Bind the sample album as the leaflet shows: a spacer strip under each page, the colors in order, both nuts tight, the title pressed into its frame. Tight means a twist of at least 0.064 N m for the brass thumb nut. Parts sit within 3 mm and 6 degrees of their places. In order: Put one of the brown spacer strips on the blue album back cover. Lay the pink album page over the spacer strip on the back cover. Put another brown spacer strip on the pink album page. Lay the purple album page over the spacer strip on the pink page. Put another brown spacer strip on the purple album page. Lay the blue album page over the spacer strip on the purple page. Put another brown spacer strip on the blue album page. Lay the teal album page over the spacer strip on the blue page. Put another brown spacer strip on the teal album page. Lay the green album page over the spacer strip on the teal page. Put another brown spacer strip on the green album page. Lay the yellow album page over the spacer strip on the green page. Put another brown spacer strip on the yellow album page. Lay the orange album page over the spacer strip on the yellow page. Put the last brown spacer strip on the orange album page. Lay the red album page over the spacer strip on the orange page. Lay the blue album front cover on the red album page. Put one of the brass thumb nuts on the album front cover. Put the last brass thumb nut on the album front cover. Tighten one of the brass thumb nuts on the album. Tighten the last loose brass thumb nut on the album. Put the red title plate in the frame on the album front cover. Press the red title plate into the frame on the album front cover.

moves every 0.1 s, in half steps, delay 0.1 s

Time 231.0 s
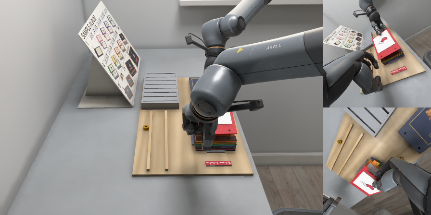C532 R534618454502526403495596526000t517539623i524555625m506555624r487542557e602554551 L521618399502600500520500402011t518473608i526435609m506456575r487460567e582523329

R500506500502500500500
R500506500
R500504500
R502502502
R504502502
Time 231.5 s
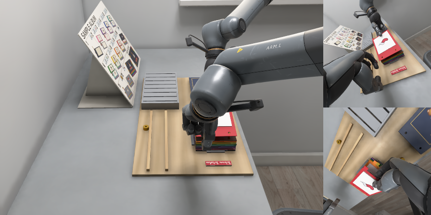C532 R534619454502527404495596527000t517539623i524555625m506555624r487542557e601555550 L521618399502600500520500402011t518473608i526435609m506456575r487460567e582523329

R502502500
R500502498
R498502498
R498502500
R500502502
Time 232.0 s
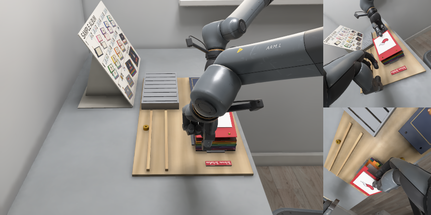C532 R534620453502527404495596527000t517539623i524555625m506554624r487542557e601555550 L521618399502600500520500402011t518473608i526435609m506456575r487460567e582523329

R500502502
R502504500
R502504500
R500504498
R498504498
